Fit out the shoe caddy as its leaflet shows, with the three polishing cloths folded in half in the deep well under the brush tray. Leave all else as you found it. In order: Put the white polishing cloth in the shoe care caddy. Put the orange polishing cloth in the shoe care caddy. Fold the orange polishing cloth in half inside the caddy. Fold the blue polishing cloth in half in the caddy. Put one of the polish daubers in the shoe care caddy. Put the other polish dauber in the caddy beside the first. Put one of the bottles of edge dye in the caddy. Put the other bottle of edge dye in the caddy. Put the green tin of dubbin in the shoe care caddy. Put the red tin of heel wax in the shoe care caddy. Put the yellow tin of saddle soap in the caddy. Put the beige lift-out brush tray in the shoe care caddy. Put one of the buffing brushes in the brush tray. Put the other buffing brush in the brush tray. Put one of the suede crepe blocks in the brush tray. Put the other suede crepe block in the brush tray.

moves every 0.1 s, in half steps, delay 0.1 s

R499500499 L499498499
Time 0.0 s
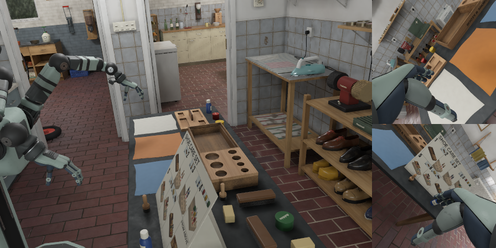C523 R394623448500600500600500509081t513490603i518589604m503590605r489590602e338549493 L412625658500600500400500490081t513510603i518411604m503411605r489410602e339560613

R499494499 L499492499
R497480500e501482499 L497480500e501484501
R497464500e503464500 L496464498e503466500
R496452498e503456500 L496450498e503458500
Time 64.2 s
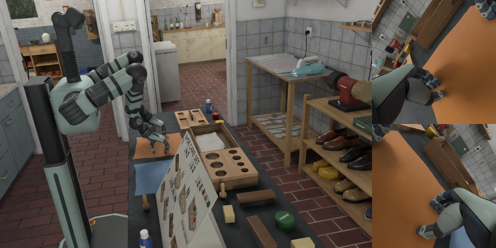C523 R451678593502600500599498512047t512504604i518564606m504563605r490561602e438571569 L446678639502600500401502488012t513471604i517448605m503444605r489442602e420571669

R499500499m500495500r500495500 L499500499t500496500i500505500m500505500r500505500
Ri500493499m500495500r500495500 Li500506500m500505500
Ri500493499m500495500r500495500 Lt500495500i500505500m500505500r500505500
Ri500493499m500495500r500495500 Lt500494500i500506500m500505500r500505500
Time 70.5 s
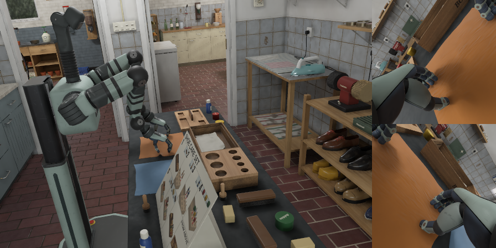C523 R454678594506600501599494512040t513516604i518567605m504568605r490568602e440573566 L449678639506600501401506488042t513487605i518432605m503432605r489432602e420572669

R503504500500500500500t500502500
R503504500500500503500t500501500 L504506502500500500500
R501506499500500506500t500501500 L503506500500500503500t500492498
R501506499498500504500t500500501 L503506500500498503500
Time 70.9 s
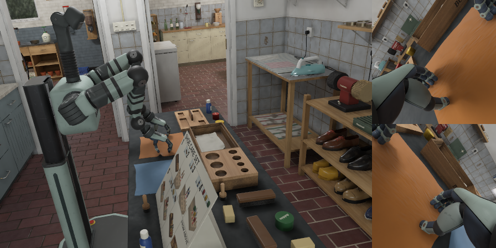C523 R455678594505600501599495512040t513515604i518567605m504568605r490568602e441573565 L449678640505600500401505489042t513487605i518432605m503432605r489432602e420571670

Rt500499501 Lt500493499
R499504499500500500500 L503504500500500500500t500494499
Rt500499500 Lt500495500
R499506499500500500500t500498500
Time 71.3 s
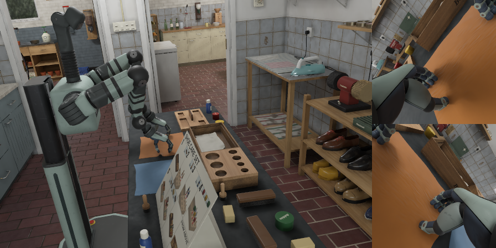C523 R455678594503600500599497512041t513514605i518567605m504568605r490568602e441573564 L450678640502600500401502488041t513486604i518432605m503433605r489432602e420571670

Rt500497500
Lt500496500
Rt500497500 Lt501485501
Rt500496500 Lt500486501
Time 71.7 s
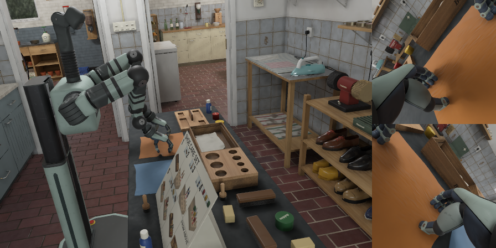C523 R455678594502600500599498512042t513513604i518567605m504568605r490568602e441573564 L450678640502600500401502488042t513487604i518432605m503433605r489432602e420571670

Lt501484501
Lt501482499
Rt499495500
Rt499494501
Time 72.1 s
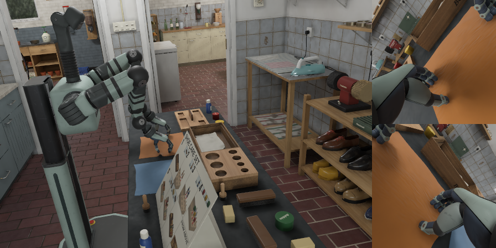C523 R455678594502600501599497512042t513513604i518567605m504568605r490568602e441573564 L449678639501600500401501488038t513484607i518432605m503433605r489432602e420571670

hold
Rt499493501
hold
R496506498
Rt499492500
hold
Rt500503500
Rt502516500
Rt501516500
Rt501516500
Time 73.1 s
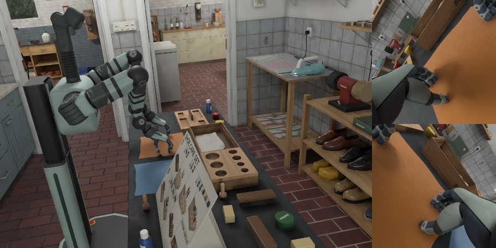C523 R455678594502600501599498512040t513515605i518567605m504568605r490568602e441573564 L449678639501600500401501488038t513483607i518432605m503433605r489432602e419571670

Rt501515499
hold
hold
Rt502513498
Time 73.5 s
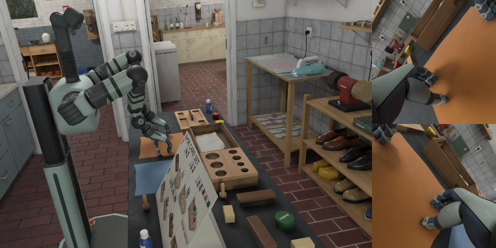C523 R454678594501600500599499512035t513520607i518567605m504568605r490568602e441572563 L449678639501600500401501488037t513482607i518432605m503433605r489432602e419571670

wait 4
R507508499
R507506499
L507506502
R506504500
Rt501512498 L504506502
hold
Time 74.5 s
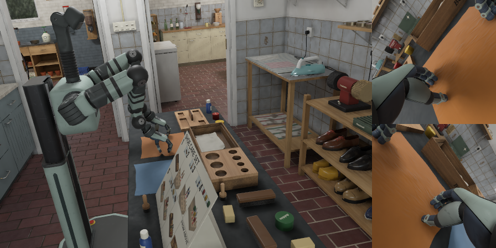C523 R454678594502600500599498512030t514526606i518567605m504568605r490568602e441572563 L449678639501600500401501488034t513480607i518432605m503433605r489432602e419571670

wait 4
Lt501489498
Rt500503499i500497500m500497500r500497500 Lt501491498i500503500m500502500r500503500
R501502499t498487498i500494500m500493500r500494500 L503502500t499505497i500507500m500506500r500506500
R501498499500500500500t498482497i500498500m500497500r500498500 L503500500501500499500t499509496i500503500m500503500r500503500
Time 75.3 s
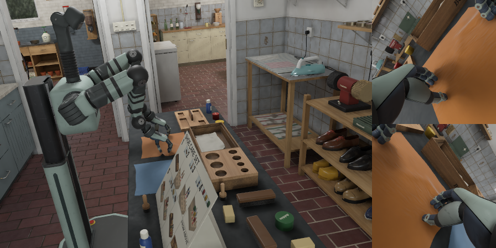C523 R454678594502600500599498512027t514528606i518567605m504568605r490568602e441572564 L449678640502600500401502488033t513478607i518433605m503433605r489432602e419571670

R501494499500500503500t498476496i500503500m500503500r500503500 L501494499500500500500t499516497i500497500m500498500r500497500
R497488500500500503500t499481498i500508500m500508500r500508500 L496486498500500503500t500517499i500491500m500492500r500492500
R497486500t500489500i500511500m500511500r500511500 L496484498t500513500i500489500m500489500r500489500
R500490500499500501500t500496502 L499490499t500508501
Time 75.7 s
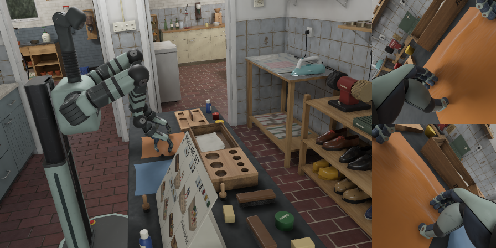C523 R455677594501600500599499512044t512510603i518566605m504566605r490567602e441571563 L450677640501600500401501488040t512487603i518435605m503435605r489434602e419569670

R504494499 L503494500i500495500r500495500
R507496499 L506496500t500501501m500498500
R507498499 L507498499
R506498500 L504498499
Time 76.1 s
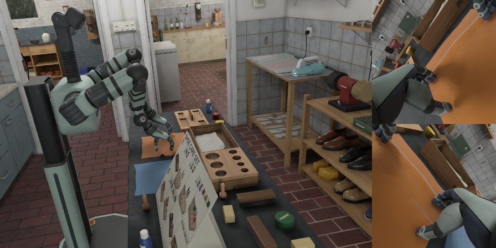C523 R456675594500600500599500512061t512502605i518575605m504576605r490576602e441569561 L451675640500600500401501488060t512497604i518425605m503425605r489425602e418568670

R506498500 L503498500
R506498500 L506498500
R506498500 L506498500
R506498500 L504498499
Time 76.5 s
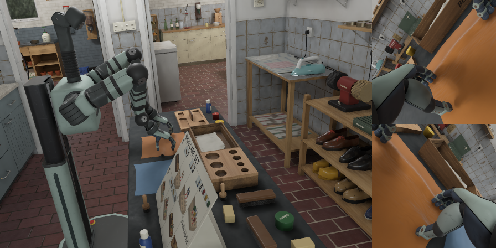C523 R458675594500600500599500512060t512503605i518575605m504576605r490576602e441569560 L452675640500600500401500488060t512497605i518424605m503425605r489424602e418568671

R504498499 L503498500
R503500500 L501498499
L500498500
hold
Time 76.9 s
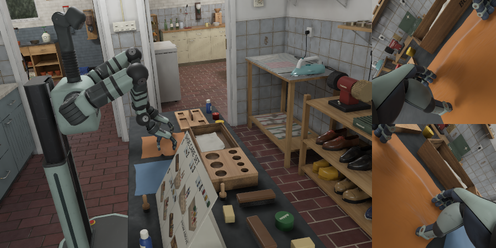C523 R459675594500600500599500512060t512503605i518575605m504576605r490576602e441569560 L453675640500600500401501488060t512497605i518424605m503425605r489424602e418568671

R499498499
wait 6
R497500500
hold
hold
L499500499
R497500500 L499502499
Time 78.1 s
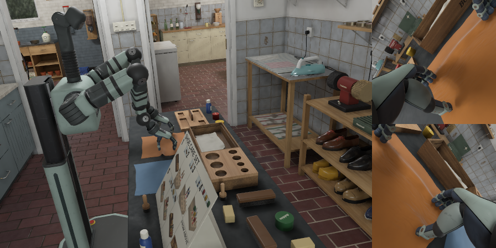C523 R459675595500600500599500512060t512503605i518575605m504576605r490576602e441569560 L453675640500600500401500488060t512497605i518424605m503425605r489424602e418568671

R497502500 L499502499
R499506499 L499504499
R499508499 L499508499
R497508500 L499510499
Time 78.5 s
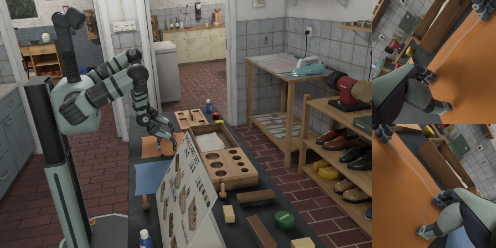C523 R459676595500600500599500512060t512503605i518575605m504576605r490576602e441570560 L454676640500600500401500488060t512497605i518424605m503425605r489424602e418568671

R497508500 L499508499
R499508499 L497508500
R499508499 L497508500
R497506500 L499506499
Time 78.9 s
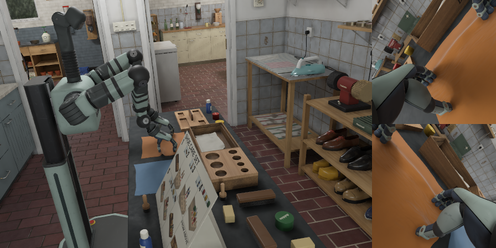C523 R459678595500600500599500512060t512503605i518575605m504576605r490576602e442572561 L453678640500600500401500488060t512497605i518424605m503425605r489424602e419570671

R497504500 L499504499
Rm500500501
hold
Rt501500500
R499504499501500501500 Lt501499500m501498501
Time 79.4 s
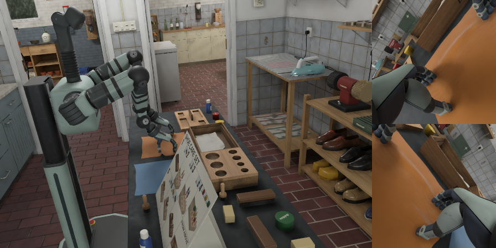C523 R459678595500600500599500512060t512503605i518576605m503576605r490576602e442572561 L454678640501600500401501488060t512497605i518424605m503425605r489424602e419571670

Rt501501500
hold
R497504500 Lt501494500
Lt502486500
Rm500501501
